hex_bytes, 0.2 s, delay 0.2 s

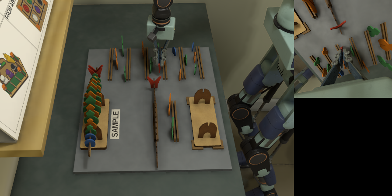R 40 1011 1174, -1 100 0, -99 -1 15, 3. Base. Camera 1097, -1 72 70, 100 1 0

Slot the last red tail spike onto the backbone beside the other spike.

8857F17737FE7FE9D0FFF800800800
